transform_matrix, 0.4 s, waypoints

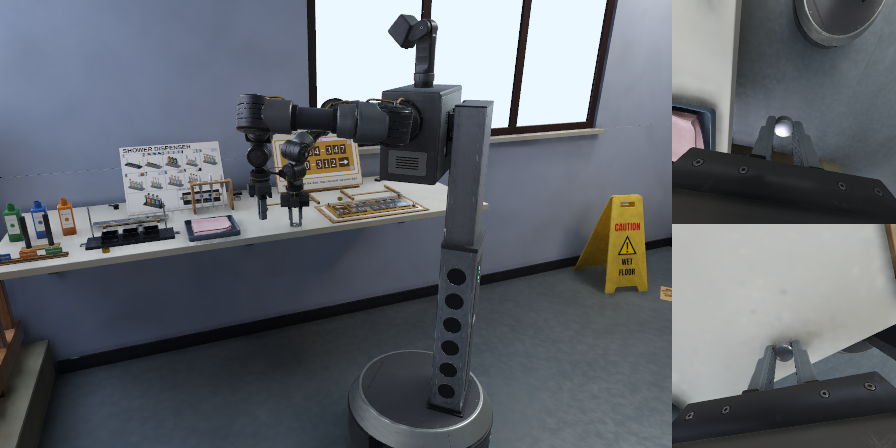R 533 -13 15, 0 0 -100, -89 -45 0, 24. L 535 220 123, 0 0 -100, -71 70 0, 24. Base. Camera -313 1540 646, 37 -86 -34, -92 -40 -1
right matrix: 0.450 -0.893 -0.001 0.533 -0.893 -0.450 0.002 -0.013 -0.002 0.000 -1.000 0.015; gripper: 0.024
left matrix: -0.703 -0.711 0.003 0.535 -0.711 0.703 0.005 0.220 -0.006 0.001 -1.000 0.123; gripper: 0.024
base: 0.000 0.000 0.000

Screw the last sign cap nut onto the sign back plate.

right matrix: 0.435 -0.901 -0.001 0.533 -0.901 -0.435 0.002 -0.013 -0.002 0.000 -1.000 0.060; gripper: 0.015
left gripper: 0.015
